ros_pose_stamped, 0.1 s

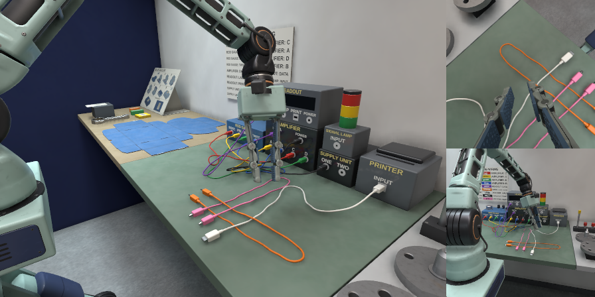R 497 -172 110, -21 -36 -91, -87 49 0, 28. Base. Camera 131 -537 355, 54 77 -35, 81 -58 -3
pose: {position: {x: 0.4973, y: -0.1724, z: 0.1099}, orientation: {x: 0.493, y: -0.843, z: 0.107, w: 0.184}}
gripper: {position: 0.0281}
base: {forward: 0.0000, left: 0.0000, turn_left: 0.000}

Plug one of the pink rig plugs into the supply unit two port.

pose: {position: {x: 0.4609, y: -0.1515, z: 0.1129}, orientation: {x: 0.320, y: -0.922, z: 0.065, w: 0.209}}
